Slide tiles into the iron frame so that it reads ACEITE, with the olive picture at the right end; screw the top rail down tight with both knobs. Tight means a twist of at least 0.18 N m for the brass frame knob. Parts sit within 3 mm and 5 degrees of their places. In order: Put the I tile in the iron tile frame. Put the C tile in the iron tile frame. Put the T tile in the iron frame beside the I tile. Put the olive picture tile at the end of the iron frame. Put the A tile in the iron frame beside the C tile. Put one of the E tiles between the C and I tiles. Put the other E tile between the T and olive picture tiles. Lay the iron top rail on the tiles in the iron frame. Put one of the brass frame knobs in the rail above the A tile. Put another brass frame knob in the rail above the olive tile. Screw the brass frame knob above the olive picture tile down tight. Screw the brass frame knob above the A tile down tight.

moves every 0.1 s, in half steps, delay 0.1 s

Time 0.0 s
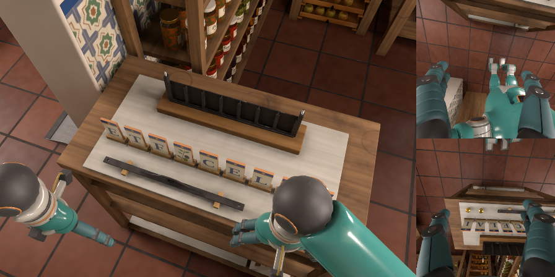C560 R525657289500600500403500525126t500425646i512574647m488574647e571623236 L425663297500600500597500474126t500575645i512426647m488426647e358629280

hold
R500494500e503510511 L501494498e502506510
R499478497e509518527 L501478498e506510523
R499460497e507516535 L501462498e508506531
R499448497502500501500e500504534 L499450497501500498500e514498530
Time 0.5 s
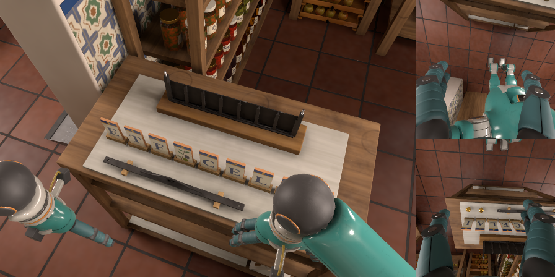C560 R525652288500600500403500525126t500425646i512574647m488574647e572625240 L426658297500600500597500474126t500575645i512426647m488426647e359630284

R498448499e494484520 L499448497e514492525
R498454499e494466503 L498454499e512482515
R500458500e495460497 L500460500e507470504
R502462501e496460495 L500462500e504462497
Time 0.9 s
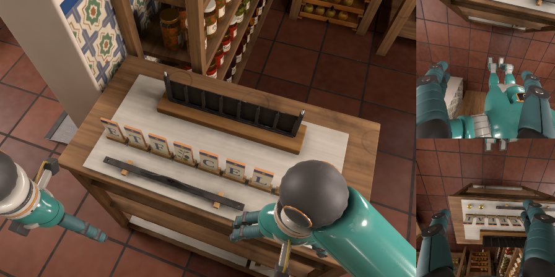C560 R524641288500600501403499525126t500425646i512574647m488574647e570619242 L425648297500600501597500474126t500575645i512426647m488426647e361626287

R501472503e497460492 L502470501e499460493
R500492504498500499500e500476496 L502490505497500501500e498476495
R500506504 L502504505
hold
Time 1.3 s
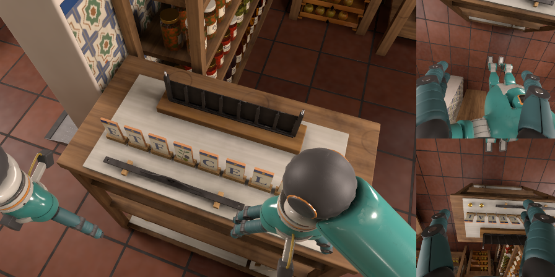C560 R525639289500600500403500525126t500425646i512574647m488574647e570614242 L425644297500600499597500474126t500575645i512426647m488426647e361621287

R502498501500500500500 L500498500
hold
hold
hold
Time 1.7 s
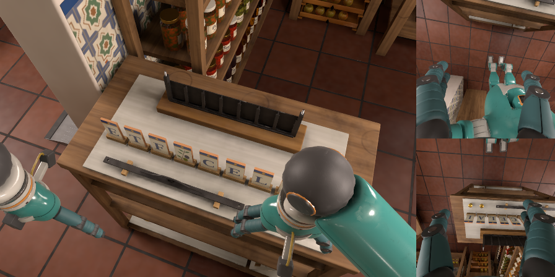C560 R525639289500600500403500525126t500425646i512574647m488574647e570615242 L425644297500600500597500474126t500575645i512426647m488426647e361621287

hold
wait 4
B504501499
B513503497
B526505494
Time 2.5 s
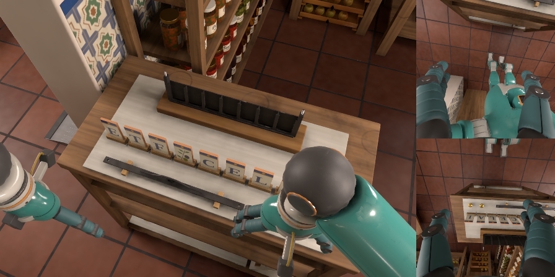C560 R525638290500600500403500526126t500425646i512574647m488574647e570614244 L426644299500600500597500474126t500575645i512426647m488426647e362621289

B538507491
B548508489
B555510487
B561511486
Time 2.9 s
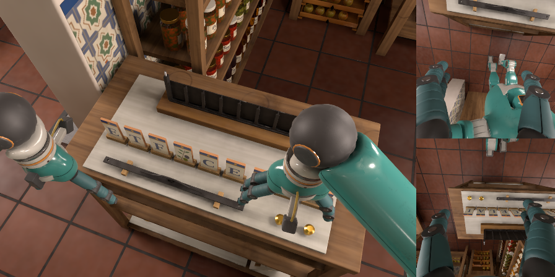C560 R529639305500600500404500528126t500425646i512574647m488574647e573615254 L430644317500600500596500471126t500575645i512426647m488426647e365621304

B564511485
B564511485
B561511485
B556510486
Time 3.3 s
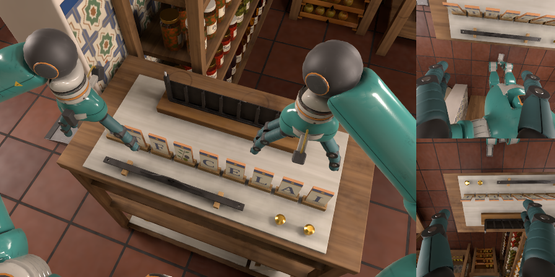C560 R538639333500600500406500533126t500425646i512574647m488574647e579614282 L440644349500600500594500467126t500575645i512426647m488426647e374621343

B549509488
B540507491
B530505493
B518503496
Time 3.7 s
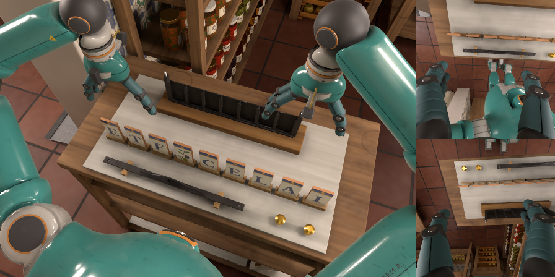C560 R544639349500600499407500536126t500425646i512574647m488574647e583614297 L446645368500600499593500464126t500575645i512426647m488426647e381621364

hold
hold
R502504492502494501500t500501500i500499500m500499500 L504504493500494500500t500498500i500502500m500502500 B500500500
R507516495504486502500t500510500i500490500m500490500e513504484 L514514498496486498500t500490500i500510500m500510500e501494498
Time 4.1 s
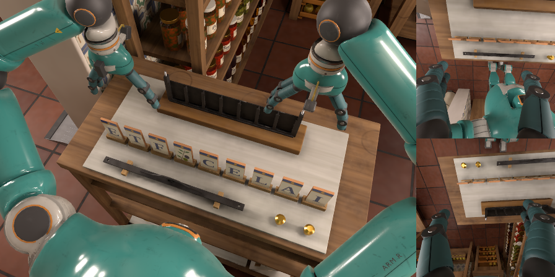C560 R544639349500600500406500535126t500425646i512574647m488574647e584615297 L446644368500600500594500465126t500575646i512426647m488426647e381621366

R515528497504478502500t500512500i500488500m500488500e522510475 L525526504495478497500t500488500i500512500m500512500e502492496
R516534490505472503500t500511500i500489500m500489500 L530528500495472497500t500489500i500511500m500511500e506496501
R517536484509468505500t500508499i500490499m500490499 L533532492493468496500t500492500i500511500m500511500e514502507
R519538485509466505500t500507500i500489500m500489500 L535534493490464497500t500493500i500511500m500511500
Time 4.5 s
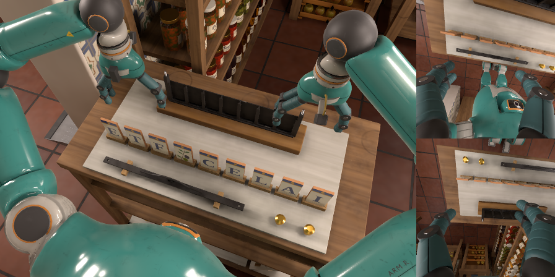C560 R547645348498600503402497519107t500437646i512561647m488561647e588617294 L452650369502600496598497481107t500563646i512439647m488439647e382620366

R519540490509464505500t500506500i500489500m500489500 L536536496490464497500t500494500i500511500m500511500
R519542490507464504500t500506500i500488500m500488500 L535538498493464496500t500494500i500511500m500511500
R518540487508464502500t500507500i500489500m500489500 L536536496493464496500t500494500i500511500m500511500
R519540485510464503500t500507500i500489500m500489500 L534536495493464496500t500493500i500511500m500511500
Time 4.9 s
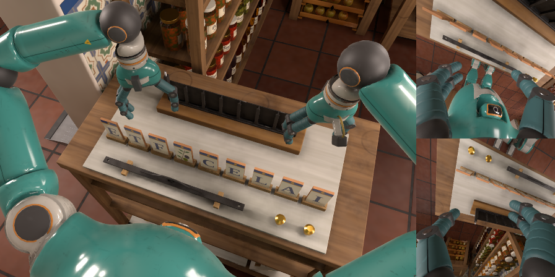C560 R551655345493599509401494488083t500446646i512546647m488546647e596625285 L461658368507599490599494512084t500554646i512453647m488453647e386622369

R520540488509464505500t500508500i500488500m500488500 L536536496491464495500t500492500i500511500m500511500
R520540488507464504500t500509500i500488500m500488500 L536536496491466495500t500491500i500512500m500512500
R518540487507464504500t500509500i500488500m500488500 L536536496493466496500t500491500i500512500m500512500
R518540487509466505500t500509500i500488500m500488500e515514454 L536536496493464496500t500491500i500512500m500512500
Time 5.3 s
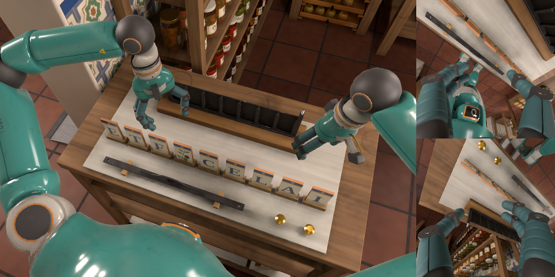C560 R555662343488599512407493465064t500454646i512535647m488535647e599629278 L468665367512598487594493534065t500546646i512464647m488464647e388625371

R520540488509466505500t500509500i500488500m500488500e512510455 L537536494493464496500t500491500i500513500m500513500
R520542488507464504500t500512500i500494500m500494500 L535536493491464495500t500489500i500506500m500506500
R520542488507464504500t500512500i500495500m500495500 L534536495491464495500t500488500i500506500m500506500
R520542488510464503500t500512500 L535538498493464496500t500487500
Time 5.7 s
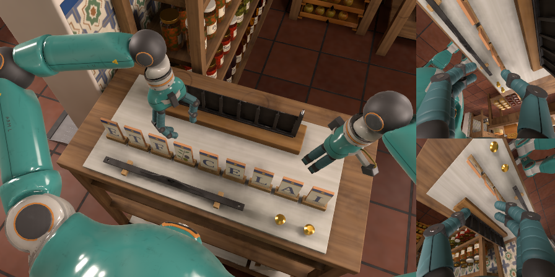C560 R559672340480597514421493439038t500468646i512523647m488523647e603633267 L476674366519597485579494561040t500533646i512476647m488476647e392628373

R520540488510464503500t500503499i500496499m500496499 L536534496493466496500t500497499i500504499m500504499
R520540488509464505500t500512496i500489497m500489497 L535534493491466495500t500487496i500511497m500511497
R520540488507464504500t500503499i500498499m500498499 L534538495491464495500t500496499i500502499m500502499
R520542488507466504500t500513497i500492498m500492498 L536538496493464496500t500487497i500507498m500507498
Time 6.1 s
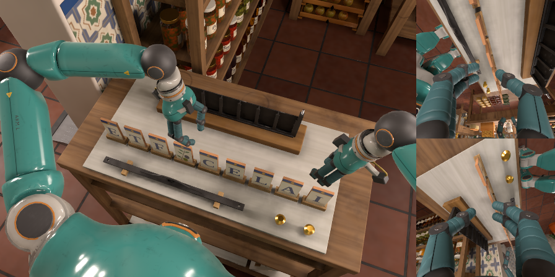C560 R563681337474595514441496420021t500478644i512516645m488516645e604635259 L484682365526596485560496580020t500521644i512484645m488484645e395630375

R517550489510466503500t500499502i500505502m500505502 L536544496493466496500t500501501i500495501m500495501
R517554489510468503500t500499501 L532548494493468496500t500502501
R514552491505476503500t500496502 L522550496495476497500
R509544496502486501500i500503500m500503500 L514544498496486498500t500502501i500497501m500497501
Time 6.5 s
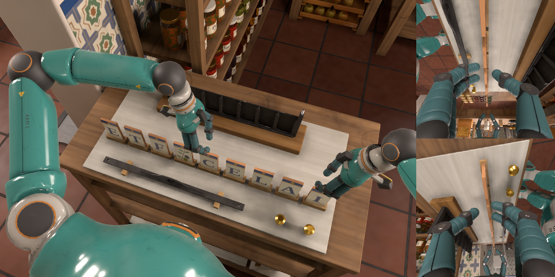C560 R566691335469594513459499409023t500479645i512519647m488519647e604636256 L491691364530594487541499591023t500521645i512481646m488481646e399633377

R503528499502492501500 L507528499498492499500
R500512500 L503512499
L500502500
hold
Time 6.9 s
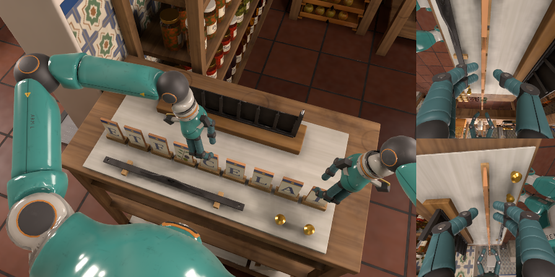C560 R567696334467594513464500407026t500478645i512521646m488521646e604638255 L492696364531594488537500593026t500522645i512479647m488479647e400636378

R500500500
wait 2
R506518492t500505500i500495500m500495500 L488508494t500496500i500505500m500505500
R513534489 L479516489
R509540491500498500500t500505500 L482526491t500496500i500505500m500505500
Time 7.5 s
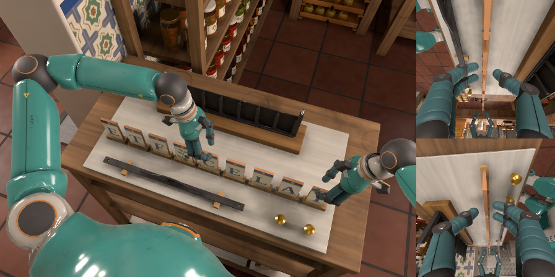C560 R568699333468594513463500407020t500481645i512518646m488518646e604638254 L490698362531594487537500593021t500520645i512482647m488482647e398637377

R504536497t500505500i500495500m500495500 L493532496t500496500i500505500m500505500
R500528500t500505500i500495500m500495500 L500528500t500496500i500505500m500505500
R500516500t500505500 L502516501t500496500i500505500m500505500
Rt500505500i500495500m500495500 L500506500t500496500i500505500m500505500
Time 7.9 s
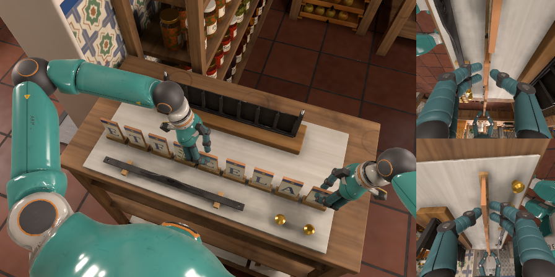C560 R569705333467594512464500407011t500486645i512514647m488514647e605640254 L489703362531594487537500593012t500516645i512486647m488486647e397639378

R500502500t500505500i500495500m500495500 Lt500496500i500505500m500505500
Rt500505500i500495500m500495500 Lt500496500i500505500m500505500
R500498500t500504498i500498499m500497499 L500498500t500501500i500506500m500503500
R500486500t500511494i500492496m500492496 L500486500t500496498i500504498m500504498
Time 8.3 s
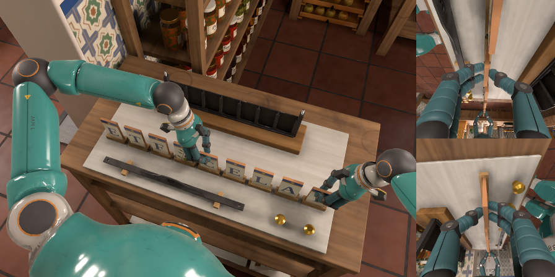C560 R569705332468594512464500407005t500489646i512511647m488511647e605640254 L489703362531594487537500593006t500513646i512491647m488491647e398640378

R499470502t500519489i500486493m500486493 L499470502t500487494i500509495m500509495
R497454510t500520488i500484492m500484492 L500454509t500479490i500513493m500514493
R494446520t500520490e498492521 L499446520t500478489i500514493m500514493
R482444543i500484493e499498545 L498444539i500515493m500515493
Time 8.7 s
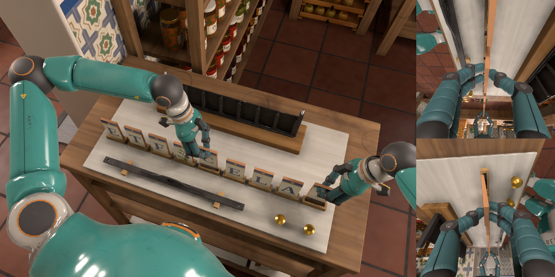C560 R568698334468594513464500407002t500491644i512510646m488510646e604639254 L489696363531594488537500593003t500512645i512492646m488492646e397637377

R470446563498500499500 L495446554
R453450573 L492452559e494484495
R441454575 L488456557e492482494
R432460575500500500500 L488460554
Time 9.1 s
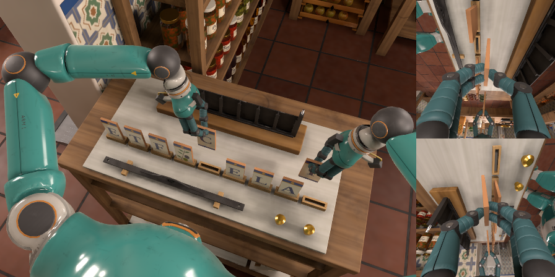C560 R559686349468594512464499407002t500491645i512510646m488510646e603640274 L487683376532594487537500593002t500511645i512492646m488492646e395633376

R427466570497500501500 L487466552497500501500
R425464571 L488464550
R426466572e454486593 L486466549499502502500
R427466570500498500500 L486466549499502502500
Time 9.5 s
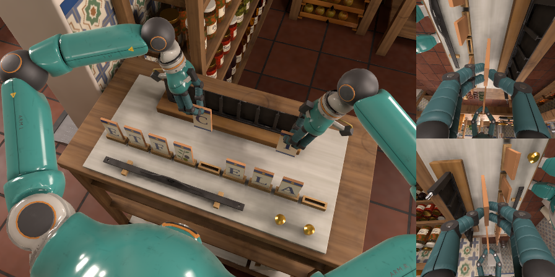C560 R543678365467594510464498407002t500491645i512510646m488510646e595640295 L484676387531594486538502593002t500511645i512492646m488492646e396631375

R426464570499498502500 L487466547
R426470570 L486470549
R426464572500500500500 L488464550499500502500
R426464572 L488464550
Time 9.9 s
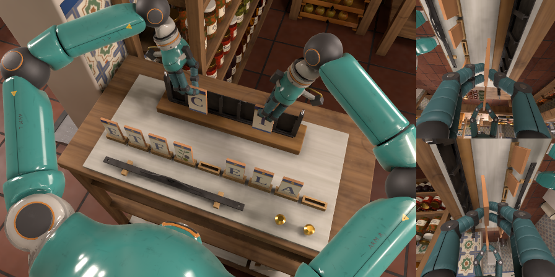C560 R528671381467594508465496406002t500491645i512510646m488510646e581637314 L482668397530594484538503592002t500511645i512492646m488492646e399629376

R428466573500500500500e410470568 L488466550
R436468575 L488470557500500500500
R446472578500500500500 L491474561
R465480572 L495478558500500500500
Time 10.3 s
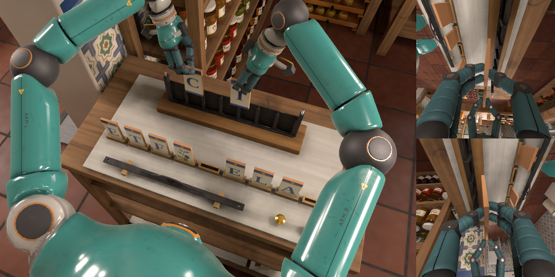C560 R515665395466594508466495406002t500491645i512510646m488510646e566633325 L479662408530594483538504592002t500511645i512492646m488492646e403629376

R483492559 L498492551
R495508536 L501510532
R501520516 L502520514
R502518505 L500518504
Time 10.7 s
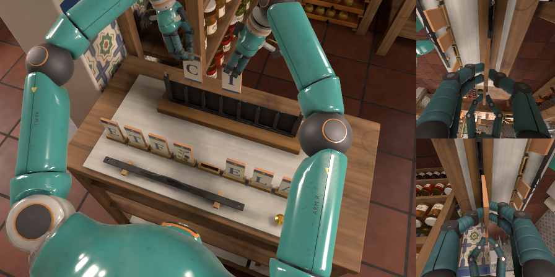C560 R511665406466594507466495406002t500491645i512510646m488510646e548632332 L479663417530594483538505592002t500511645i512492646m488492646e411629377

R502508501 L500508500
L500502500
hold
hold
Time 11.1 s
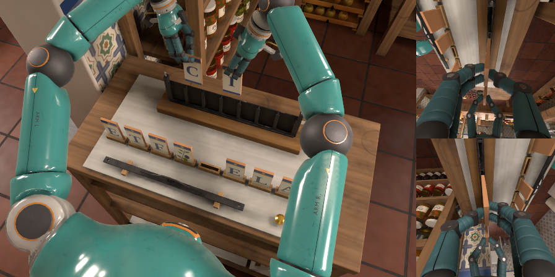C560 R512666406467594508466496406002t500491645i512510646m488510646e549632332 L479664417530594483538504592002t500511645i512492646m488492646e410630377

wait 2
R499502502499498502500 L499502502
R498506504497498501500 L497506501499498502500
R496516503 L497514501
R497524501 L499522502
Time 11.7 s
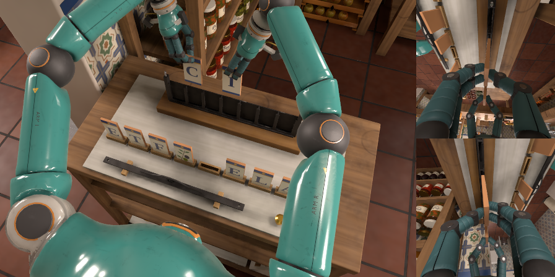C560 R511668407466594506467494406002t500491645i512510646m488510646e547633333 L479665417529594483537505593002t500511645i512492646m488492646e410630378

R503530499 L500530500
R503532499 L501532498
R500530500 L500532500
R498526499 L497526501
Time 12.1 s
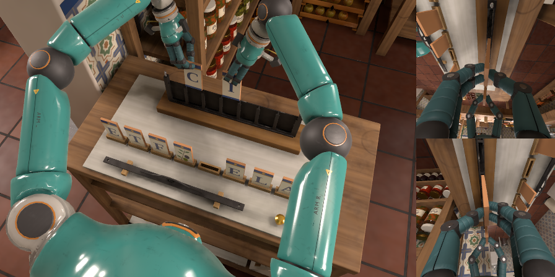C560 R511675407466594506467494406002t500491645i512510646m488510646e550637333 L479672417529594483537505593002t500511645i512492646m488492646e409633378

R500516500 L498516499
R500506500
hold
hold
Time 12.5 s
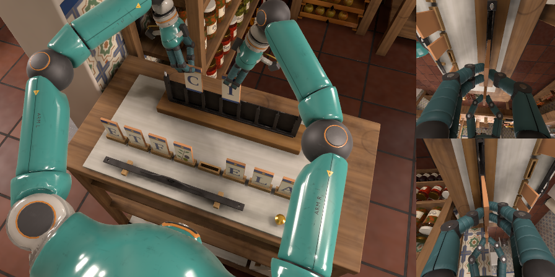C560 R511677407466594506467494406002t500491645i512510646m488510646e551639333 L479674417529594483537505593002t500511645i512492646m488492646e408634378

R500514500 L500514500
R500530500e510510498 L500530500
R502552501e514522498 L500552500
R502564501e514532498 L500566500
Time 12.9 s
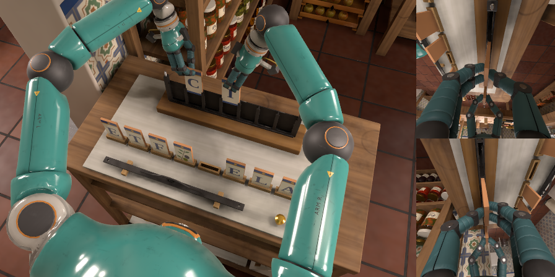C560 R511682407466594506466494406002t500491645i512510646m488510646e552640333 L479679417529594483537505593002t500511645i512492646m488492646e407636379

R500566500e512536499 L500568500
R500558500e509530500 L500558500
R498540499 L498540499
R500520500 L498520499
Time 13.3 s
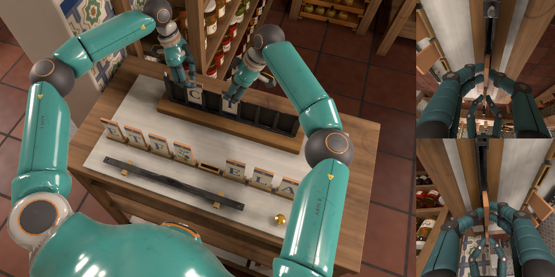C560 R511696407466594506467494406002t500491645i512510646m488510646e555648333 L479693417529594483537505593002t500511645i512492646m488492646e405643380

R500506500 L500506500
L500504500
R500500500
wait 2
Rt500514493i500487494m500488494 Lt500485493i500512495m500511496
R500498500t500505498i500496498m500496498 L500500500t500495498i500504499m500504499
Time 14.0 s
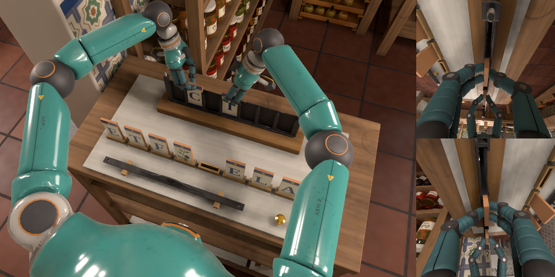C560 R511697407466594506467494406003t500490645i512511646m488511646e555648333 L479694417529594483537505593004t500512645i512492647m488491647e405643380

Rt500499500i500501500m500501500 Lt500501500i500499500m500499500
Rt500498500i500502500m500502500 L501498498t500502500i500498500m500498500
R500496500t500497500i500503500m500503500 L501496498t500503500i500497500m500497500
R500490500t500496500i500504500m500504500 L500492500t500504500i500496500m500496500
R500478500t500490500i500509500m500509500 L500478500t500510500i500489500m500490500
R499464497i500507500m500507500 L498464499t500508500
